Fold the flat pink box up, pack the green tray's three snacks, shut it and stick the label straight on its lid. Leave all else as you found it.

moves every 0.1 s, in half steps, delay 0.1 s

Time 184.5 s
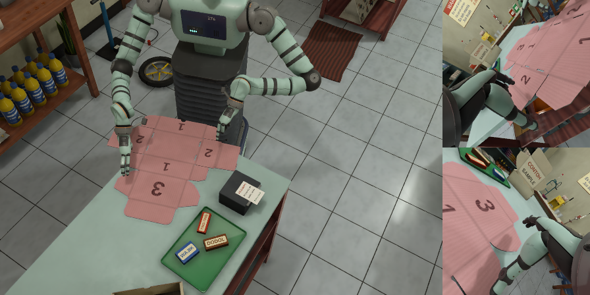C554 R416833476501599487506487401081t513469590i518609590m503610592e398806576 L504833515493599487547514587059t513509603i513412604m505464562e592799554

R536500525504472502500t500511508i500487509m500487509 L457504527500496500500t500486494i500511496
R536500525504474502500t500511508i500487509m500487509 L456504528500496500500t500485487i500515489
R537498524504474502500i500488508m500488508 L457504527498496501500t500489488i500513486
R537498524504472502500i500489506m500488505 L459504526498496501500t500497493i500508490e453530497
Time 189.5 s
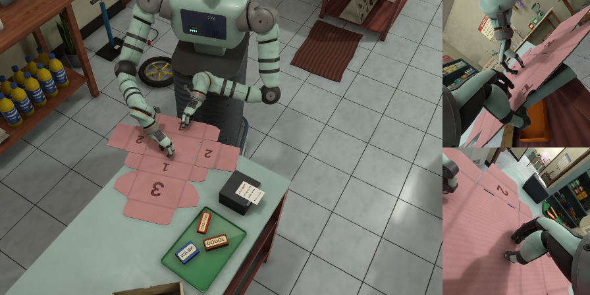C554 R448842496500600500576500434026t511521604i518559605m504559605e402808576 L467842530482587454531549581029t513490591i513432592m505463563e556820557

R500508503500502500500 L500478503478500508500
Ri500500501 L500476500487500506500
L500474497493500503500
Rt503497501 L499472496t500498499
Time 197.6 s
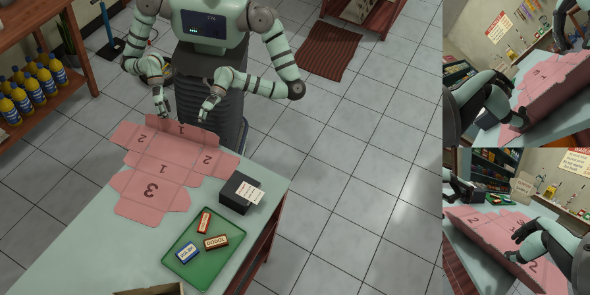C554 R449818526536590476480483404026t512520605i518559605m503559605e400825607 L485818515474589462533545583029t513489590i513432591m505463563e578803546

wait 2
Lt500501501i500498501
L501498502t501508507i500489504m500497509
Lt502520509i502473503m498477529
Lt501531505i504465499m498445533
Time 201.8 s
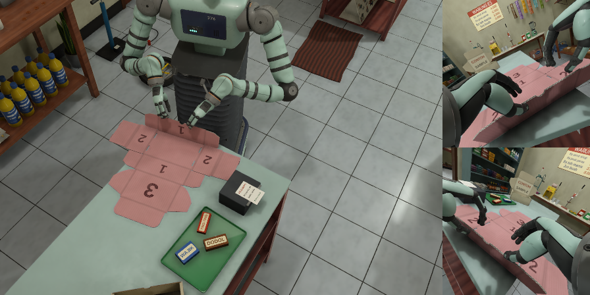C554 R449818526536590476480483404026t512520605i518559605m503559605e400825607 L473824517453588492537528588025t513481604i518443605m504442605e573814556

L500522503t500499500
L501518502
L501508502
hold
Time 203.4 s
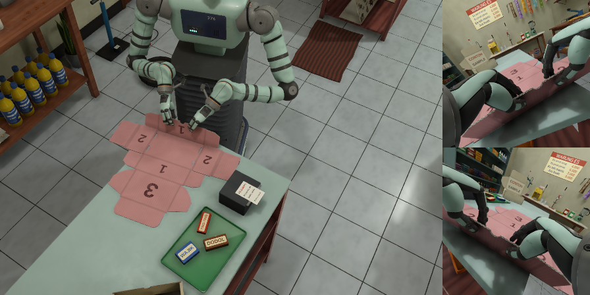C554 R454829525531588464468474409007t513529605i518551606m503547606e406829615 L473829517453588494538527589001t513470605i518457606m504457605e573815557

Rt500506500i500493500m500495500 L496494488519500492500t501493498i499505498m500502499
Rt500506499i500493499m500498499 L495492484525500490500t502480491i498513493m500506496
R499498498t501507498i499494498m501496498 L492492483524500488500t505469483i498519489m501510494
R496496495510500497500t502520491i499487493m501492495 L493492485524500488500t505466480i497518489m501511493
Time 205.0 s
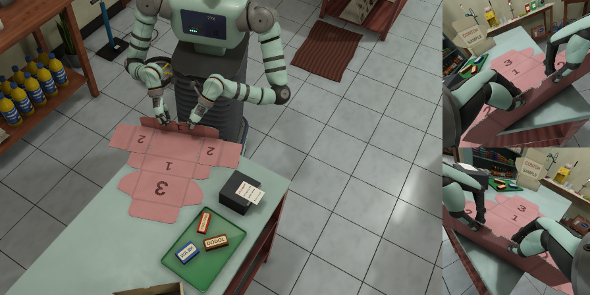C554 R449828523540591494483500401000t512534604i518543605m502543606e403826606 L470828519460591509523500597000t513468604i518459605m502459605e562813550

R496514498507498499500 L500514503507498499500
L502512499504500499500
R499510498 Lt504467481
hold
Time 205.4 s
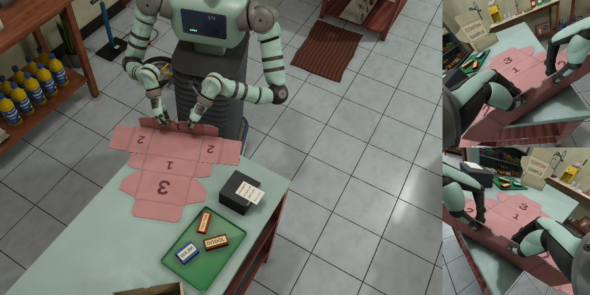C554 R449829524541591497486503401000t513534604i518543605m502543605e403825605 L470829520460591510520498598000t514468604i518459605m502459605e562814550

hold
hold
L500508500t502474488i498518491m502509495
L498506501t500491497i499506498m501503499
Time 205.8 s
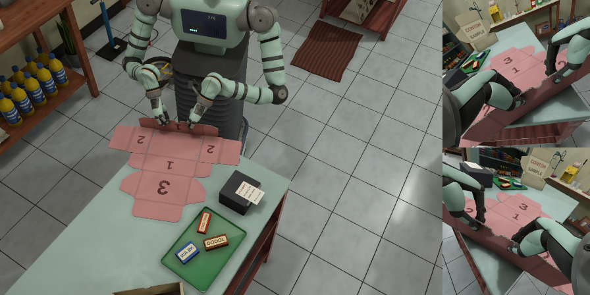C554 R449829524541591497486503401000t513534604i518543605m502543605e403825604 L470829520460591510520498598000t514468604i518459605m502459605e561814550

L501504502t500501500i500499500m500499500
L501502502
L500498503t500502499i500498500m500498499
L500490503i500498500m500498499
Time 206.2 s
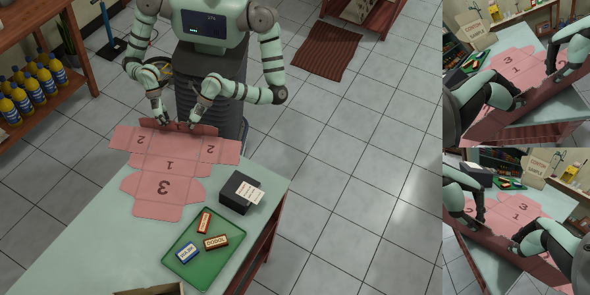C554 R449829523541591497486504401000t513534604i518543605m502543605e403825604 L470829520461591510520497598001t514470604i518457606m502457605e561814550

L500470503t500505500i500491501m500493500
L498450501t499510500i500484499m500487500
R498510501500500500500 L498442501t499514501i500478498m501484501
L501446502499502498500t499500500i500494497m501498500
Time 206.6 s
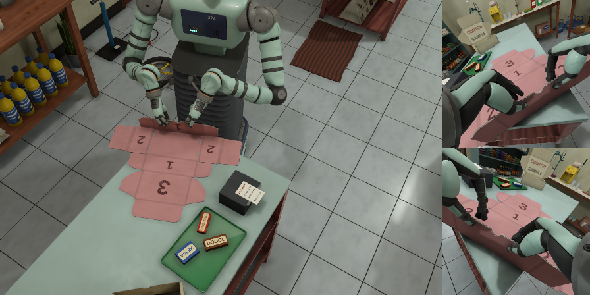C554 R449829523541591497486503401000t513534604i518543605m502543605e403825604 L470820520460591511520497598022t513479604i518445606m502445605e559812547

R500510503 L520466499491508492500t500501500i500498499m501498500
L542490497481516487500t500505500i500497500m501495500
L552498497476520486500t500510500i500492501m500490500
L553500498476518486500t500507500
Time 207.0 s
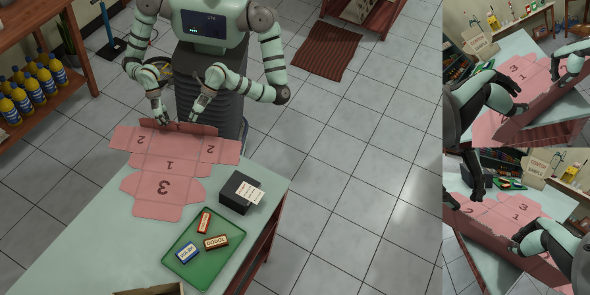C554 R449829523541591497486503401000t513534604i518543605m502543605e403825605 L478817519469595503530507595032t513484604i518438605m503439605e566808546

L550502498477518485500e562476506
L550502498477520485500i500499500m500498500
L552502497477520485500
L549502497477516485500
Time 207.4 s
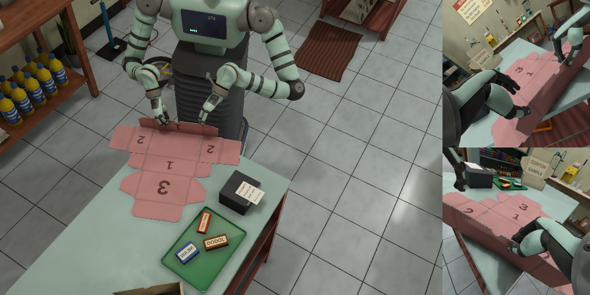C554 R449829523541591497486503401000t513534604i518543605m502543605e403825605 L490817518479597489545520587040t513487604i518434606m503435605e581802548

L527500499487510490500
L508500501
L500498500500500500500
hold
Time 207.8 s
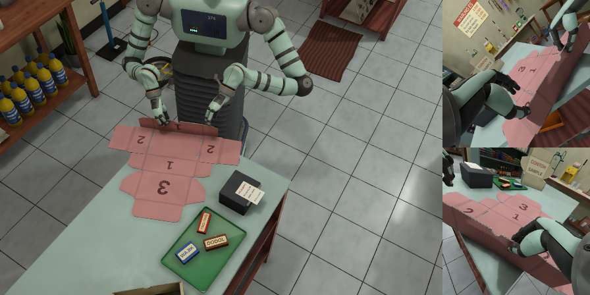C554 R449829523541591497486503401000t513534604i518543605m502543605e403825605 L494818518482597484550523584040t513487604i518434606m503434605e585800550

L498502501
L498522501
L500544500
L500552500
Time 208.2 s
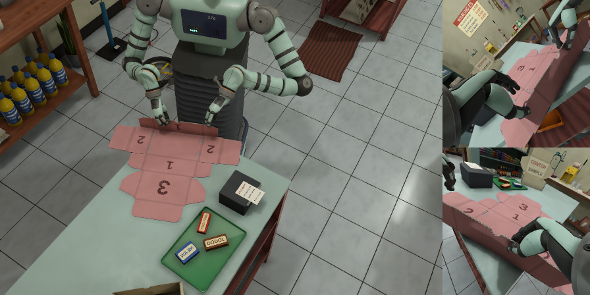C554 R449829523541591497486503401000t513534604i518543605m502543605e403825605 L494823517482597484550523584040t513487604i518434606m503434605e585803552

L499550498
L502530480502500499500
L503510462503500497500
L494500451504500499500
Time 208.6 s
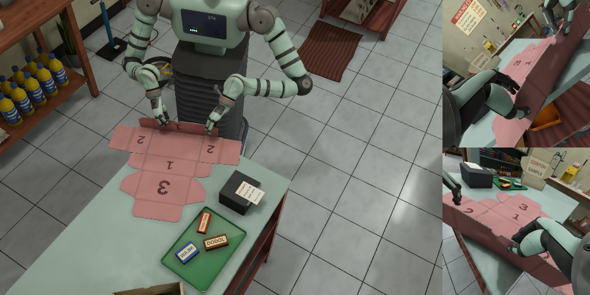C554 R449829523541591497486503401000t513534604i518543605m502543605e403825605 L494831513483598485550521584040t513487604i518434606m503434605e586804554

L481498448504500499500
L468500451505500496500
L457500460505500496500e453494461
L449498475503500497500e448498465
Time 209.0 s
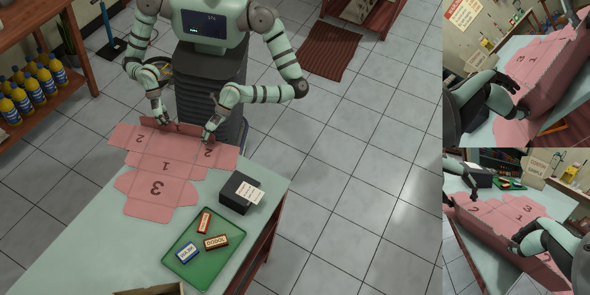C554 R449829523541591497486503401000t514534604i518543605m502542605e403825605 L488831502485598489551517585042t512489604i518434606m503434605e578802546

L444498488503500497500t501497500
L443498503503500497500
L444498517503500497500
Ri498477487m502491495 L451496529503500497500t502495500
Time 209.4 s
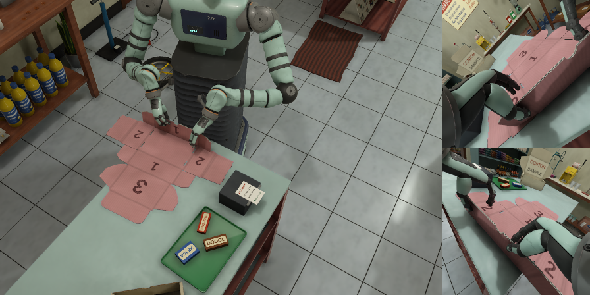C554 R448829523541591497486503401000t515534604i518544605m503541604e403825605 L476831502487599492551513585043t511490604i518434606m503434605e566804541

L462496536504500499500t502494500
L473496540504500499500t502495500
L485498538503500497500t501499500
L493498526t500501500
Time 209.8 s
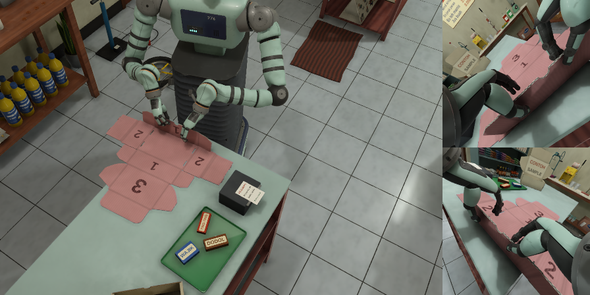C554 R448829523541591496486503401000t515534604i517544605m502541604e403825605 L470831511489599495551510585038t513485604i518434606m503434605e559806542

L499498514502500499500t499502500
hold
hold
Rt501533480 Lt500501500
L502494499
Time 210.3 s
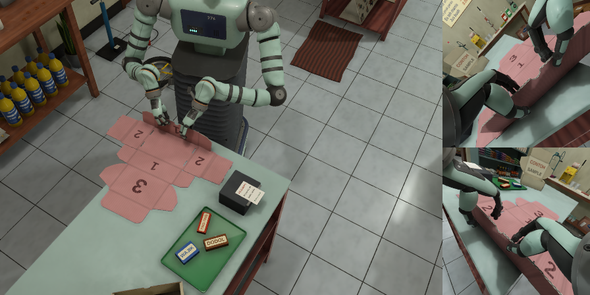C554 R448829523541591497486503401000t515534604i517544605m502541604e403825605 L469831512490599496551509585039t513486604i518434606m503434605e558807542

L504474489498500501500
L506452479
L507442474498500501500
L507446477498500501500
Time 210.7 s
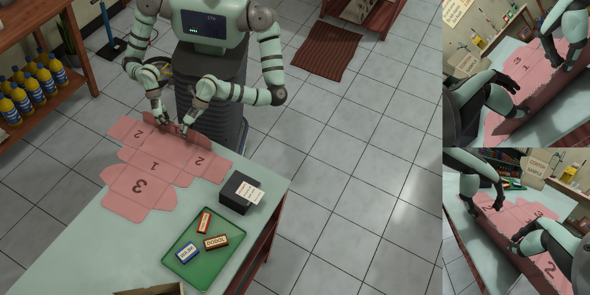C554 R448829523541591496486503401000t515534604i517544605m502541604e403825605 L470823508489599495551510585040t513487604i518434606m503434605e559803539

L504466486
Rt500533480
hold
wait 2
L500498500
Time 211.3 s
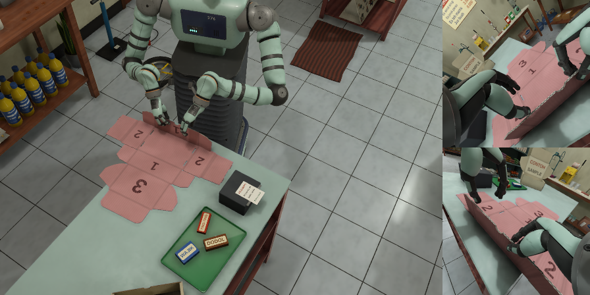C554 R448829523541591497486503401000t515534604i517544605m502541604e403825605 L471819506488599495551511585040t513487604i518434606m503434605e559801537

hold
L500500500
hold
Rt499533480
hold
L500498503500500503500t500497500i500503500m500503500
L496498514506500513500t500495500i500505500m500505500e513506507
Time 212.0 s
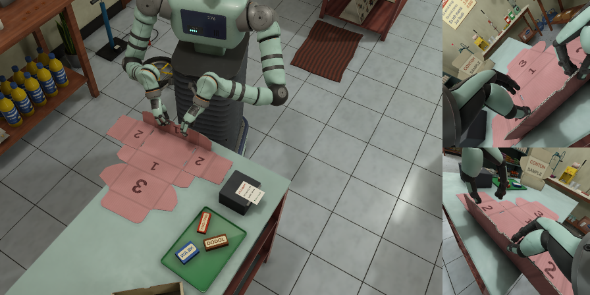C554 R449829523541591497486503401000t514534604i517544605m502541604e403825605 L471819506488599495551511585040t513487604i518435606m503434605e559801537

L492500525514500527500i500505500
L493502529516502533500t500496500i500504500m500504500
L493508529515502531500t500493499i500505499m500502499
L493534523512502524500t500499500i500502500m500502500
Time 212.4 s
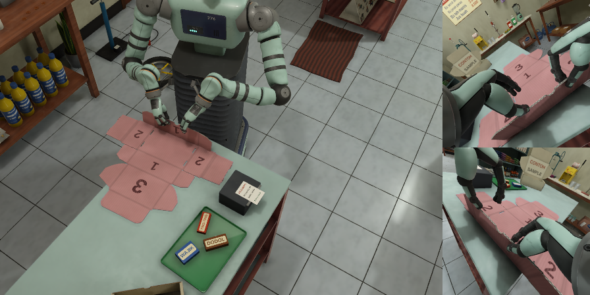C554 R449829523541591497486503401000t514534604i517544605m502541604e403825605 L469820512469595504549512586029t513482604i518440605m503440605e564806543

L495556517508500517500t500496499i500504499m500502499
L499542508505500509500t501486497i500510498m500506499
R501508502 L500516503503500503500t500497500i500504500m500504500
Rt499533480m502493496 Lt500499501i500502501m500503501
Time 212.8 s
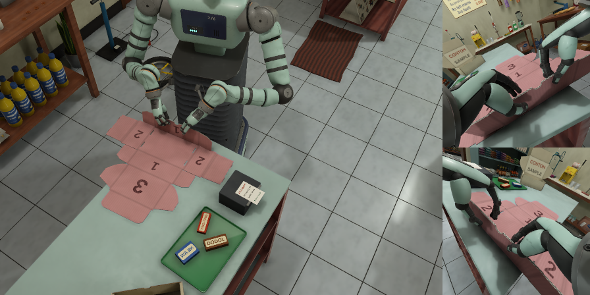C554 R449829523541591497486503401000t514534604i517543605m502541604e403825605 L468829515459591510548513587014t513473603i518448604m503444604e567811549

L500500500t499502502i500501501m500503501
L500498500t500499501i500504501m500504501
Lt500496500i500505500m500505500
Lt500495500i500505500m500505500
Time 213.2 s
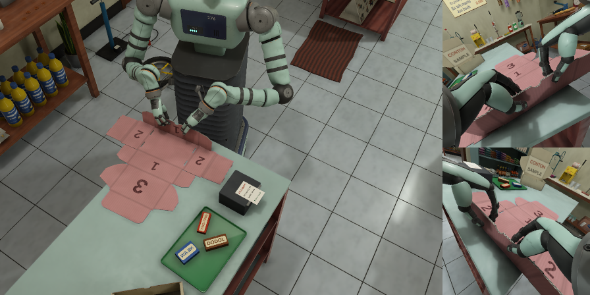C554 R449829523541591497486503401000t514533604i517543605m502541604e403825605 L468829515459591510548513587012t513474605i518450606m503448606e567811549

Lt500495500i500506500m500506500
Lt500496500i500506500m500505500
Lt500495500m500506500
R501502502 Lt500495500i500502499m500505500
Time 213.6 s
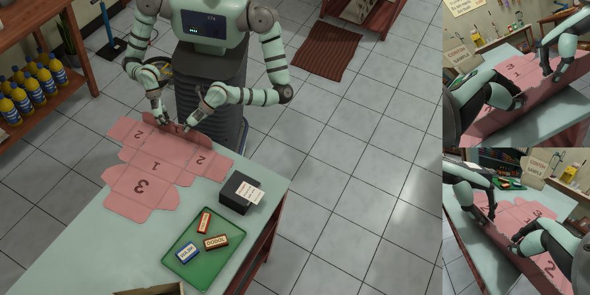C554 R449829523541591497486503401000t514533604i517543605m502541604e403825605 L468829515459591510548513587002t513469605i518455606m503454606e567811549

R501496502 Lt501490496i499510496m501503498
R501494502 L502496506503492500500t503477488i498518491m501506495
R503496503498500501500 L504496512506484498500t505466479i497524487m501510493
L506496513507482497500i498522487m500508495
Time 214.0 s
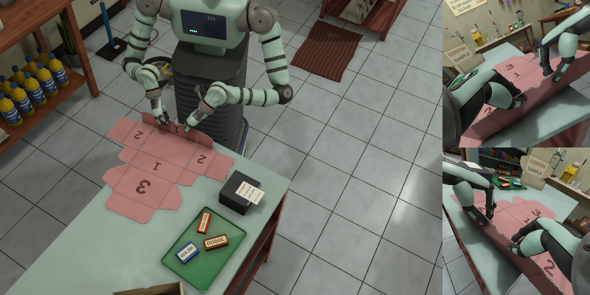C554 R449829523541591497485503401000t513533604i517543605m502541604e403825604 L468829515459591510544511589000t513468604i518458606m504457604e566813550

R501496504497500500500 L506494513507482497500i497524486m500509495
R501496502 L504494512507482497500
R500496500498502501500 L504496512507482497500
L504498512507482497500
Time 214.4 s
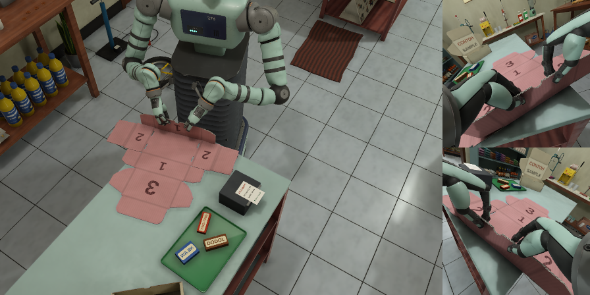C554 R449828523540591495485501401000t512533604i517543605m501542605e403826605 L469828518460591509530504595000t513467604i518458606m503457604e562816552

R501498502497500500500 L504498512506482498500
R500504503 L503504507503490497500
R501512504498500501500 L502512506
R501512507493500501500 L503512507493500501500
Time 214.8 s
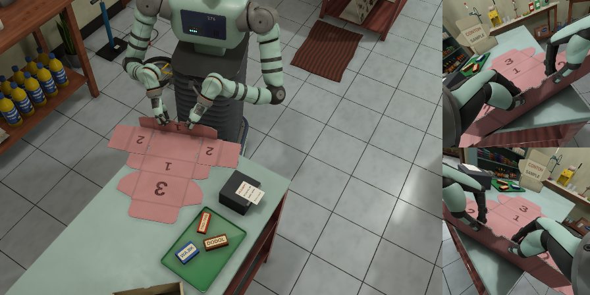C554 R449829523540591493484500401000t511534604i517543605m501543605e403826606 L469829519460591508522501598000t513467604i518458605m503457604e560818554

R500512510488500502500 L505512509487500503500
R501512507491500502500 L504512505
R500512500
R500512497501500502500
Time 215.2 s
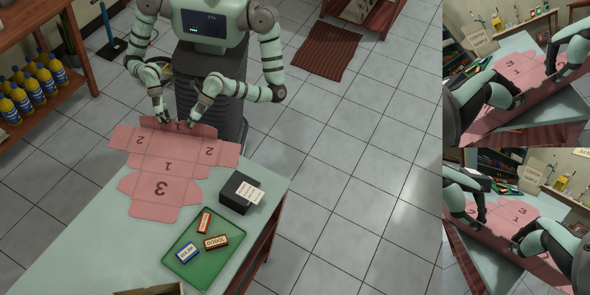C554 R449829525540591487484492401000t511533604i517542605m501543605e403827610 L470829521458591502522508597000t514467604i518458605m503457604e562819557

hold
Rt506533480i498479488m503488494 Lt502474487i498518491m501506497
L500508497t500491497i499506498m500502499
L500506497t500501500i500499500m500499500
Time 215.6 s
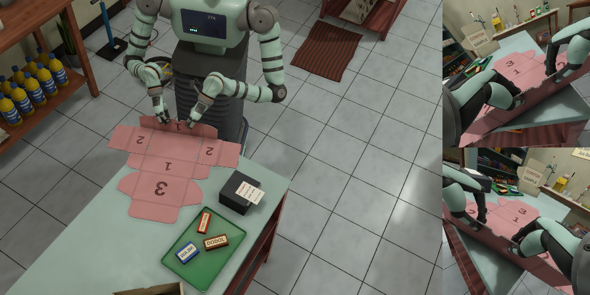C554 R449829525539591487484492401000t513533604i518542605m503543605e403827610 L470829521458591502522507597000t514467604i518458606m504457604e562819556

L500504497t500501500i500499500
L500500497t500501500i500496501m500498500
L502496499t500501499i500496500m500497500
L500490500t500504499i500491500m500494500
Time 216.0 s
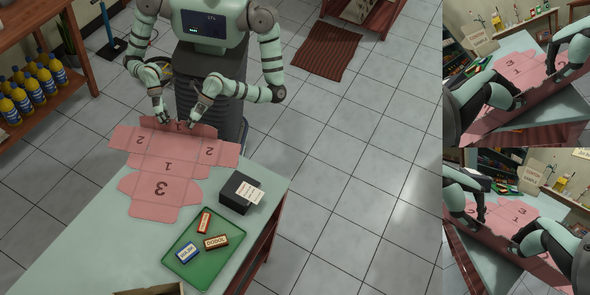C554 R449829525539591487485493401000t513533604i518542605m504542605e403827610 L470830520459591503522507597002t514470605i518456606m503455604e561819556

L500470500t499511500i500484499m500489501
L501450502t499515500i500483499m500486501
L501442502t499509500i500488499e484486477
L503446500497502500500t500499500i500499500m500498500
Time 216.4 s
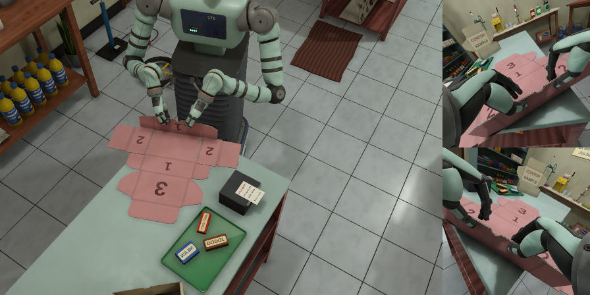C554 R449829525539591487485493401000t513533604i518542605m504542605e403827610 L470822521459591503522507597027t513481604i518441605m503443605e559817553

L524468498491508492500t500501500i500498500m500496500
L544492498486514486500t500505500i500495500m500494500
L554502497483518485500
L557504497482520484500
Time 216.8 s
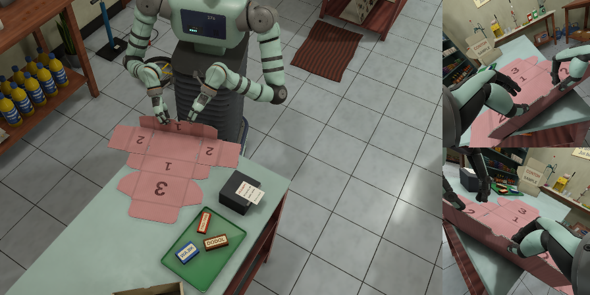C554 R449829525539591487485493401000t513533604i518542605m504542605e403827610 L476817520465594498530513595035t513484604i518437605m503437605e567813552

L556502499482520481500
L554504497483518483500
L554504497483518483500
L550504498485518484500
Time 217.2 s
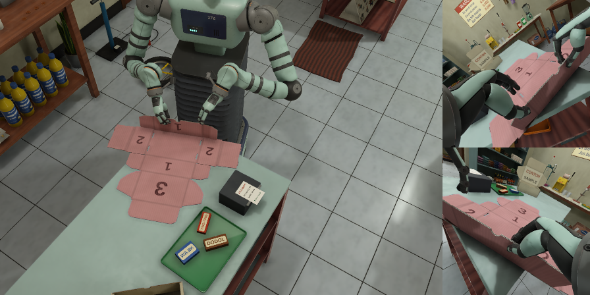C554 R449829525539591487485493401000t513533604i518542605m504542605e403827610 L489818519477597489546521587040t513487604i518434605m503435605e581807553

L530502499490510490500
L510500500
hold
hold
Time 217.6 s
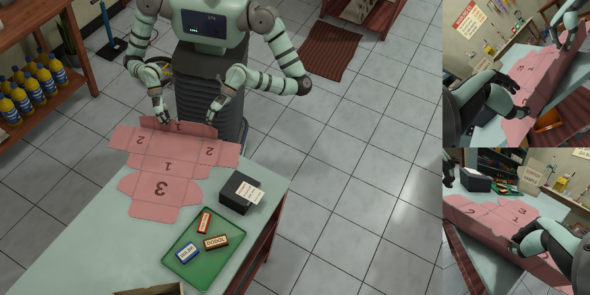C554 R449829525539591487485493401000t513533604i518542605m504542605e403827610 L495819519482597484552523582040t513487604i518434605m503435605e585805555

R502512499 L500518487
R500514497 L503538475
R500516497 L501552479502502499500
L501556486
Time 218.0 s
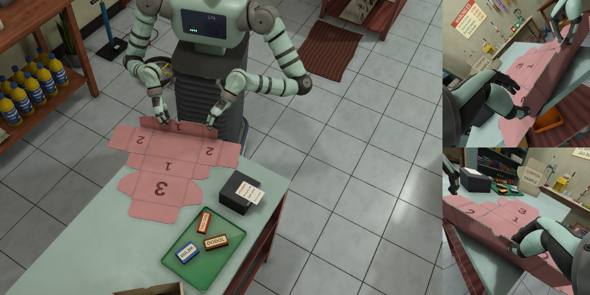C554 R449830524539591487485493401000t514533604i518542605m504542605e403827610 L495828515483597485553522582040t513487604i518434605m503435605e586806557

L500536477
L498508466503500500500
R500516497 L492496458504500499500e488484469
L483496454503500497500e478486464
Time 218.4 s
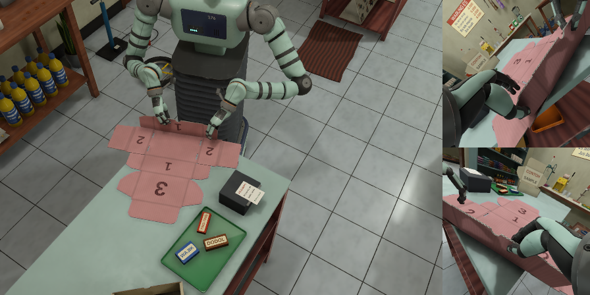C554 R449830524539591487485492401000t514533604i518542605m504542605e403827610 L495831509483598487553520582040t513487604i518434605m503435605e585805554

L473496457503500497500e468492467
L468494467503500497500e463496471
L478496482t500498500
hold
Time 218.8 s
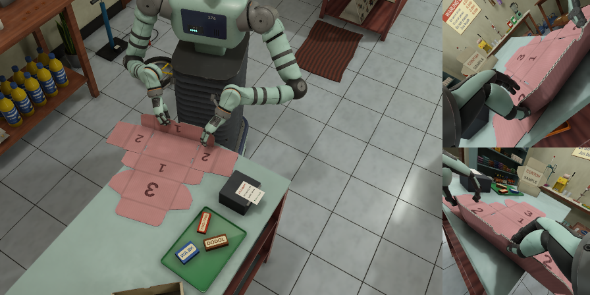C554 R449830524539591487485492401000t515533604i518542605m504542604e403827610 L489831502485598489554517583042t512489604i518434605m503435605e579804548

hold
Lt501497501
Lt501496501
hold
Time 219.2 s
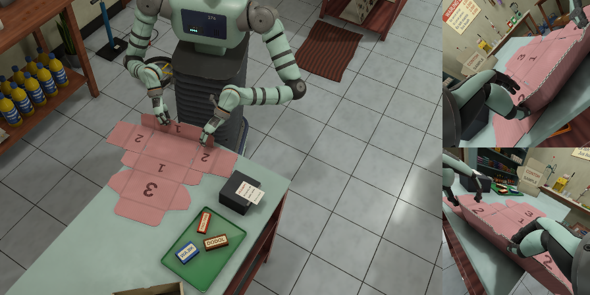C554 R449830524539591487484492402000t515533604i518542605m504542604e403827610 L489831502484598489554518583041t512488605i518434605m503435605e578804548

L490500516498496501500t501499500i500498500m500498500
L478502546498494501500
R500508503 L467504568496492501500
R500500503 L464504573496490501500t500501499
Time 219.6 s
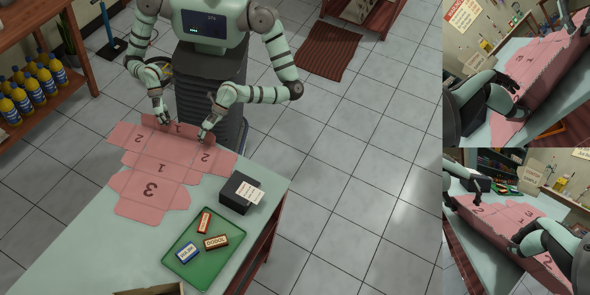C554 R449830524539591487484492402000t515533604i518542605m504542605e403827610 L485832510484598486550520584042t513487605i518433605m503433605e575810552

R500496503500500500500 L474504563497490503500
R501496507497500500500 L491500543498490501500t500502500
R503496510496500501500 L502498532500488500500t500501500
R504496512496498501500 L504498527500486500500
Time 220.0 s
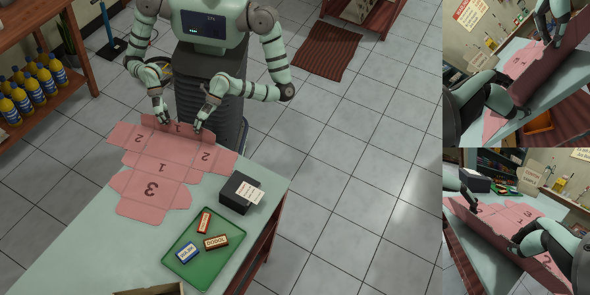C554 R449829525539591485484490402000t514533604i518542605m504542605e403827611 L482832520484597484542521588044t513489605i518432605m503433605e569818559

R504498512496498501500 L504500527500488500500e488518520
R502498512493500501500 L503500526500488500500e489516519
R501498507 L504480517500490500500
L501444504i500501500
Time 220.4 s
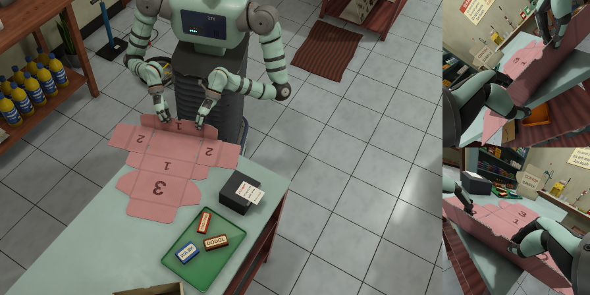C554 R450829527538590481485486402000t513533604i518542605m504542605e403828614 L483831525485597482534522592044t513489604i518432605m503433605e566822564

L502434483498506501500
R501498502 L507452458494516505500
L515476439491524508500
L517490432489526509500
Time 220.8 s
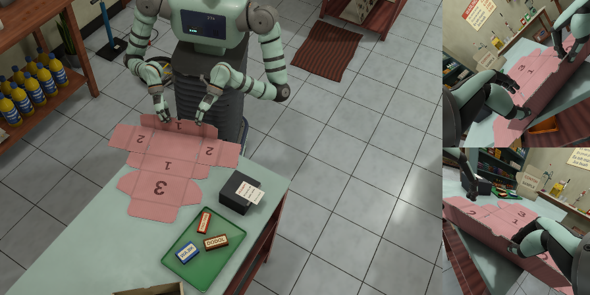C554 R450829527538590481485486402000t513533604i518542605m504542605e403828614 L485821515479596480545527585044t513489604i518432605m503433605e570816557

Rt505534480i498480488m500488492 L516494428489526509500e567440469
L515496426489528509500
L516498428488528510500
L516498428489528512500
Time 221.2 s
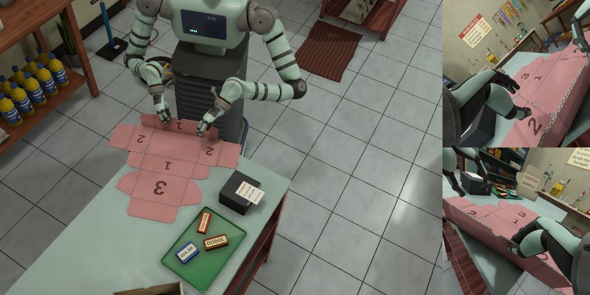C554 R450829527538590481485486402000t514533604i518542605m505542605e403828615 L487820500470593478558536573044t513489604i518432605m503433605e582804551

L513498443492522509500
L507498474
L502498496
L500496503498500501500
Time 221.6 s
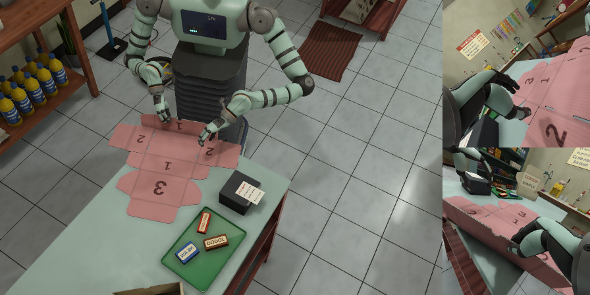C554 R450829527538590481485486402000t514533604i518542605m505542605e403828615 L489820492464591478563541566044t513489604i518432605m503433605e586798548

hold
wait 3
R498498501 L498498501
hold
Rt506534480m500488493
